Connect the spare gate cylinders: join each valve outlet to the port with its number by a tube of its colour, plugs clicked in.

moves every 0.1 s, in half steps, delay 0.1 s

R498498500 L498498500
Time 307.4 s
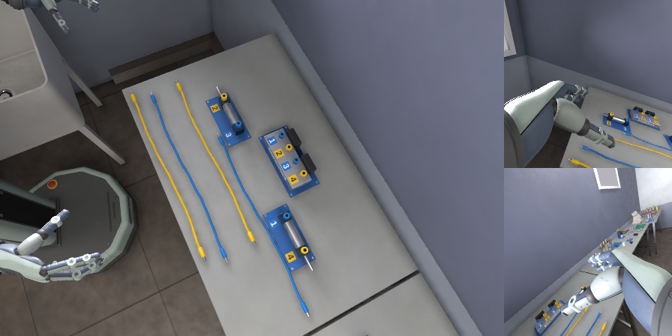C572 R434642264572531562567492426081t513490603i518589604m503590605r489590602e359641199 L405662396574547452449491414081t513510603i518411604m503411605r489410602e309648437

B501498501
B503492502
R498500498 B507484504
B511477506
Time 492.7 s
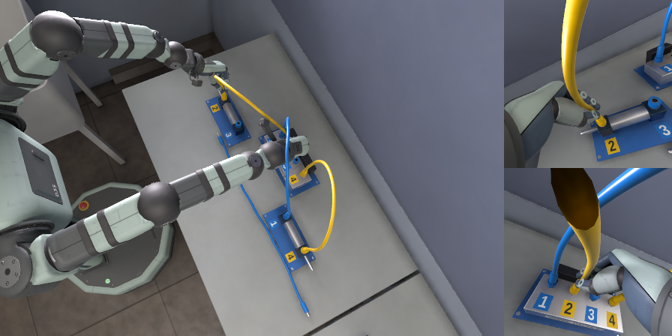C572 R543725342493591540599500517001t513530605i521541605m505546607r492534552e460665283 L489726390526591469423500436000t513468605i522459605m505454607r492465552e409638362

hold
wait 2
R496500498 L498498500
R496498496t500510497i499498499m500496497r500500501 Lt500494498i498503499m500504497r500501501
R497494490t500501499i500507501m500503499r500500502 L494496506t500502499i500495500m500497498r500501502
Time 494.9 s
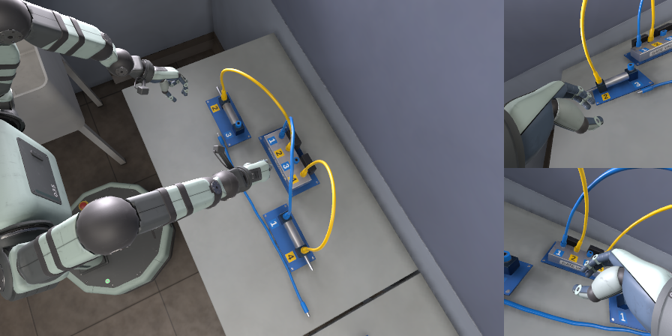C572 R514722322493591540598500517025t513520604i520558606m505558605r492534556e450632267 L455723381526591469423500436024t513479605i520442605m505442605r492466556e394621358

hold
hold
L496498500
hold
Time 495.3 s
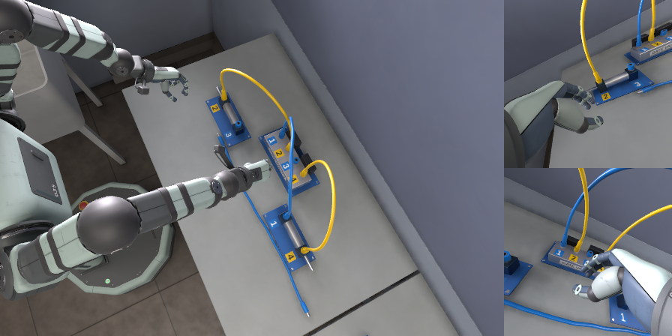C572 R514722322493591540598500517025t513520604i520558606m505558605r492534556e450632267 L455723381526591469424500436024t513479605i520442605m505442605r492466556e394621358

hold
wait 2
Rt500497501i500505501m500497499
Rt500488502i498515502m499487489
Rt500477501i497525500m499479474
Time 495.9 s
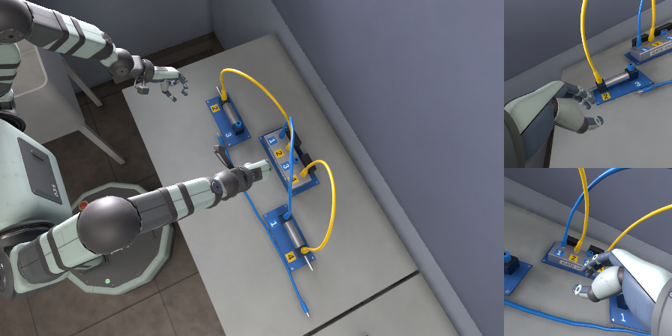C572 R514722322493591540598500517026t513520605i520559606m505558605r492534556e450632267 L455723381526591469424500436024t513479605i520442605m505442605r492466556e394621358

Rt500474498i496525497m500483465
Rt500480497i494517496m501493473
Ri496508497m501500484
Rm501499492
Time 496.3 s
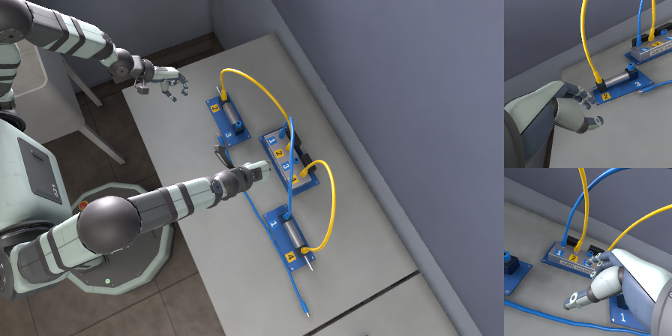C572 R514722322493591540598500517055t513494605i515586605m505537570r492534556e450632267 L455723381526591469424500436024t513479605i520442605m505442605r492466556e394621358

Rm500499496
hold
hold
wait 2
R492498492500494500500t500507501i499492500 L499498480494502494500t500503500i500498500m500498500
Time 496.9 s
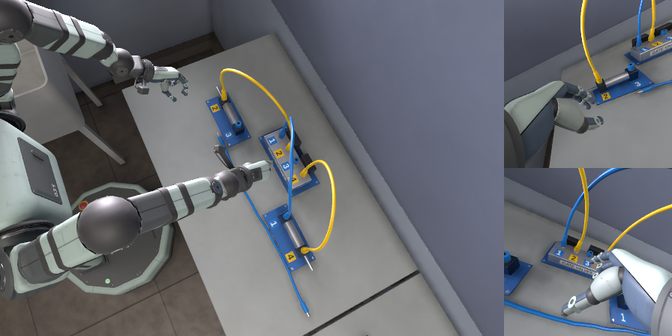C572 R514722322493591540598500517060t512489603i513589603m505537563r492534556e450632267 L455723381526591469424500436024t513479605i520442605m505442605r492466556e394621358

R487500483502488500500t500510499i499487495 L500502458487502489500
R482512473504484500500t500512494i500486491 L500514432483502487500t500502500i500498500m500498500
R476526465502482500500t500512489i501488488 L501530412481504485500
R476540463502482500500t500511488i500496494 L503544408481504483500
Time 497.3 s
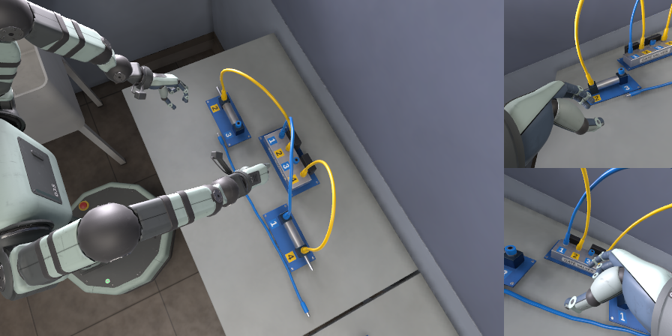C572 R511723319489591540597501525044t513499603i512575600m505537563r492534556e451632263 L455724373532587461423500436029t513482605i520440605m505440605r492466556e395621359

R478548467502482500500t500504493i500496496 L503550416481504485500
R481550477502482500500t500504496 L502550438481504485500
R489542487502486500500t500500501 L500544464483502487500
R494522494502492500500t500505500i501495499m500500498r500500498 L499526488490500491500
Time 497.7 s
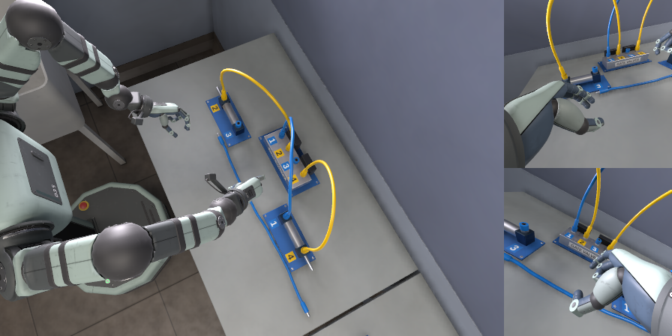C572 R507733312483590540592500538031t513509592i513569592m505537563r492534556e456637258 L456734354540576449421500439029t513482605i520440605m505440605r492466556e405631363

Rt500502499i500499500m500500499r500501500
Rt500502499i500497500
R496498500t500500498i500502500m500500501r500500501
L498498500
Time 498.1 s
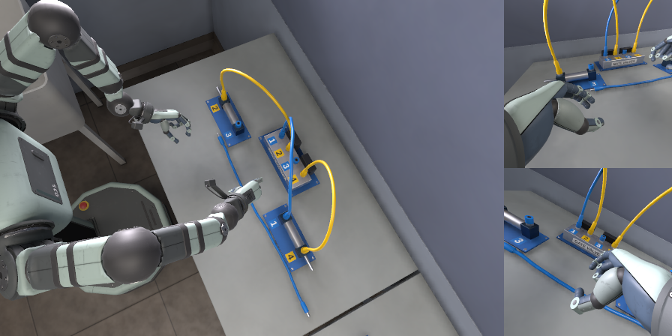C572 R506736311482590540591500542027t513512591i513566591m505537562r492534555e457640256 L457737353542573446421501439029t513482605i520440605m505440605r492466556e407637368

hold
hold
hold
hold
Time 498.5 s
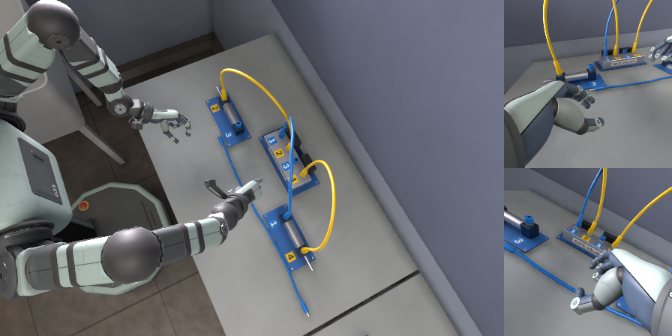C572 R506736311482590540591500541027t513512590i513567591m505537563r492534556e457640256 L457737353542573446421500439029t513482605i520440605m505440605r492466556e407637368

hold
hold
R500498502 L498500500
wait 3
R489526513t500503500i500497500
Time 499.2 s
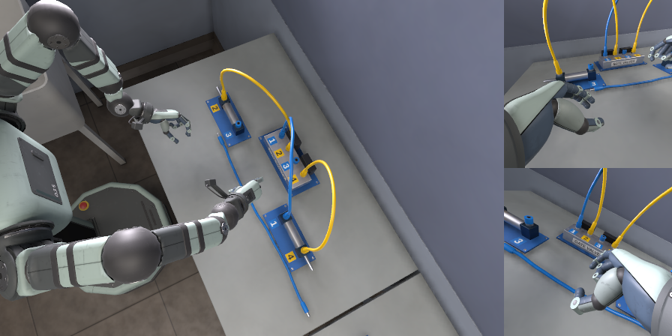C572 R506736312482590540591500541027t513512590i513567591m505537563r492534556e457640257 L457737353542573446421500439029t513482605i520440605m505440605r492466556e407637368

R482554529t500504500i500495500
R480566535
R480562531t501503500i501495500
R485546517i501496500
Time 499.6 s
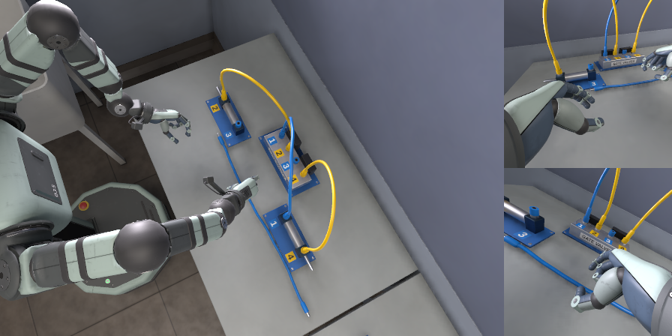C572 R504745316482590540591500542022t513515590i513563591m505537563r492534556e460646261 L457737353542573446421500439029t513482605i520440605m505440605r492466556e407637368

R494528506
R498512500t500502500i500498500
hold
Rt499501501
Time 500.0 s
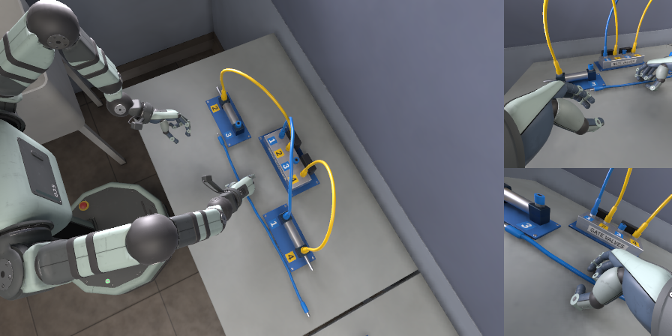C572 R503752319482590540591500542019t515517590i514560591m505537563r492534556e462651264 L456737352542573446421501439029t513482605i520440605m505440605r492466556e407637368

Rt500509499i502490497m500500498r500500499
Rt501518494i504482491m500500497r500500497
Rt502527488i505476484
Rt502524489i503480488m500500497
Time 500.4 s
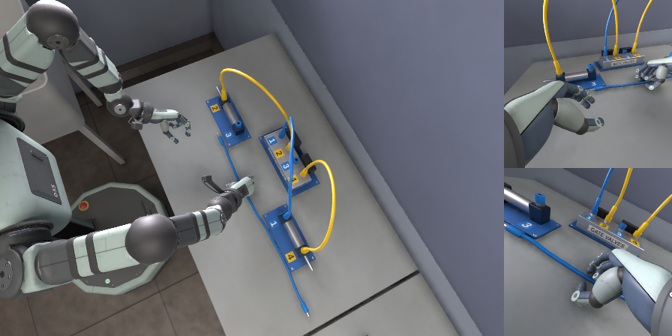C572 R503752319482590540591500542007t516524588i517550588m505537561r492534554e462652264 L457737353542573446421500439029t513482605i520440605m505440605r492466556e407637368

Rt502520491i501485493m500500497r500500498
Rt503520490i503484491r500500498
Rt504520487i504482488m500500497r500500498
Rt504521485i504480486r500500498
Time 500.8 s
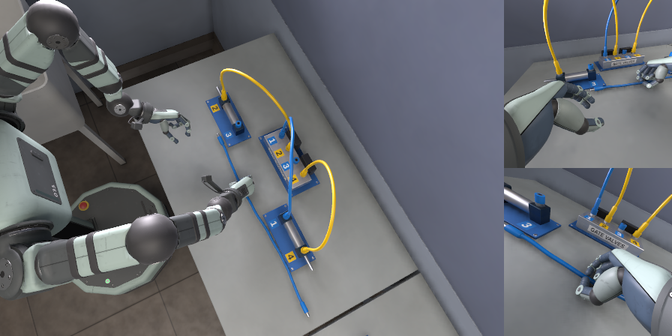C572 R503752319482590540591500542000t515531589i516546588m505537557r492534551e462651264 L456737352542573446421500439029t513482605i520440605m505440605r492466556e407637368

Rt504522484i505479485m500500498r500500498
R496504500t504523483i505479484m500500498r500501498
R496498500t504524482i505478483m500500498r500501498
R496484500t505525481i506477482m500501498
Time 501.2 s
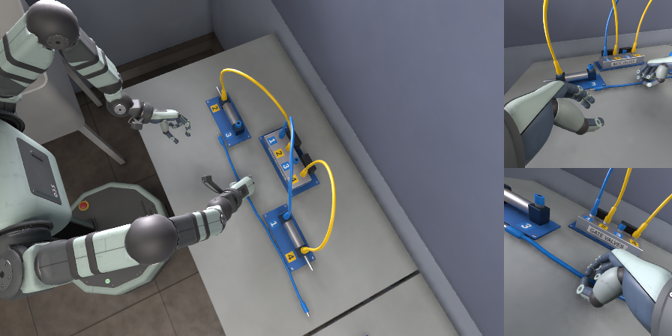C572 R503751319482590540591499541000t514531589i516545590m505537555r492534549e462651264 L456737352542573446421500439029t513482605i520440605m505440605r492466556e407637368

R494458500500498500500t505526479i506476480r500501499
R490432495500496500500t505526479i506477480r500501499
R479422489500492500500t504524482i505479483m500501499r500501498 L496496500
R467424484500488500500t503521486i504482486m500501498 L496496500
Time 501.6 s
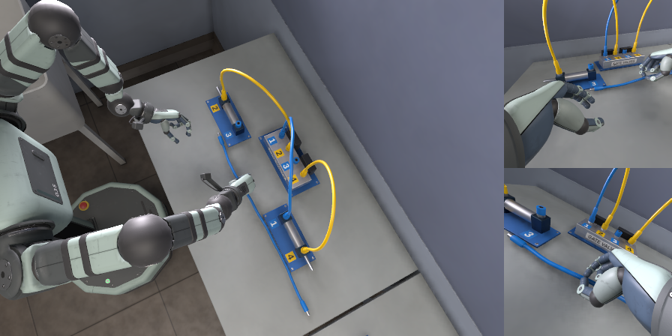C572 R502744319481590540590500543000t514531591i516544592m505538553r492536548e459644262 L457738353542573446421500439029t513482605i520440605m505440605r492466556e407637368

R459426480500484500500t503517489i504485489r500501499
R455428477498482500500i503485489 L498498500
R453428477498482500500m500499501
R455428479500482500500t503518489e458454459 L498496500
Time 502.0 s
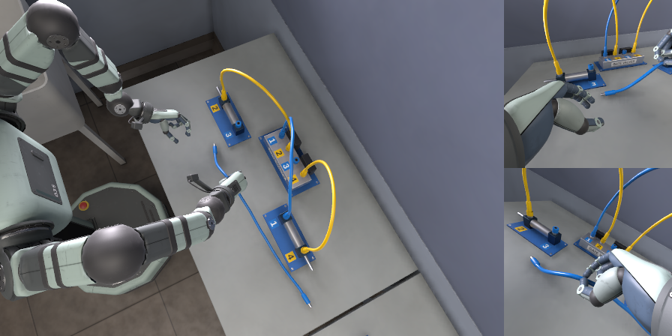C572 R494728315477590537585500552000t514530592i516543592m505539551r491537546e451631256 L457737353542573446421500439029t513482605i520440605m505440605r492466556e407636368

R465428484500486500500r500500501e458460463
R477436489500490500500
R488476495 L496498502
R496518500 L498498502
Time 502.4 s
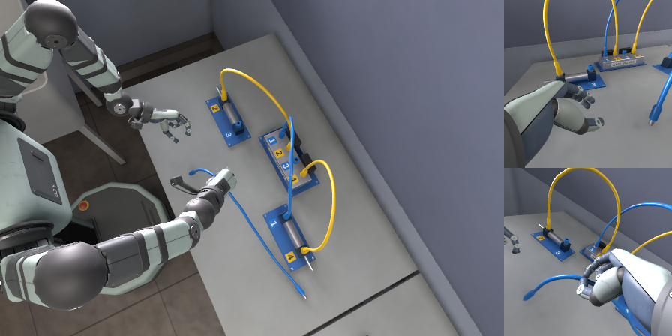C572 R486713311474590535580500561000t514531593i516543592m505538552r491537547e442622248 L456737352542573446421500439029t513482605i520440605m505440605r492466556e407636367

R498546502
R498554500
R498534500
R498510500
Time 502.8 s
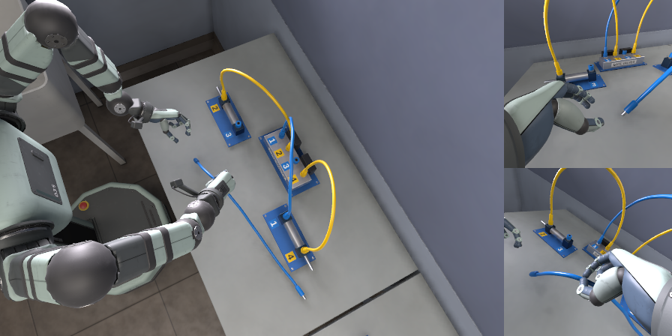C572 R486721311473590534579500561000t514531593i516543592m505538552r491537547e446626249 L457737353542573446421500439029t513482605i520440605m505440605r492466556e407636368

hold
hold
hold
hold
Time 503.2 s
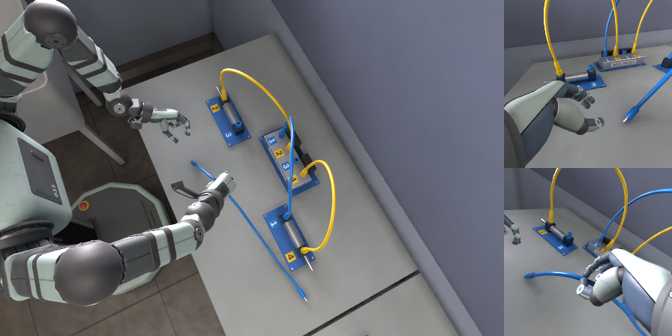C572 R486722311473590535579500561000t514531593i516543592m505538552r491537547e447627250 L456736353542573446421500439029t513482605i520440605m505440605r492466556e407636368

hold
L508512464498494502500
L520524431498488502500
L529526422500488500500e529518418
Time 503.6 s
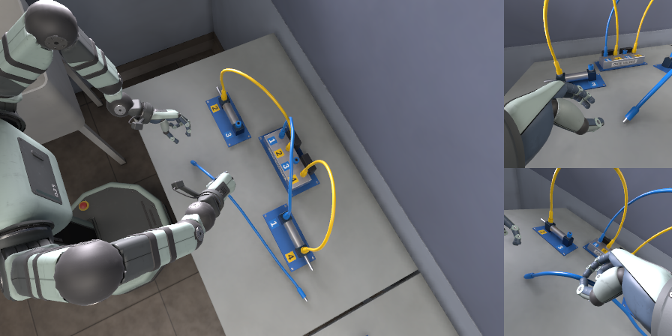C572 R486722311473590534579500561000t514531593i516543592m505538552r491537547e447627250 L457738350542572446422499438029t513482605i520440605m505440605r492466556e408636364

L530522434500490498500e522528471
L529520452e520534503
L526516469e517532515
L513508487e509516513
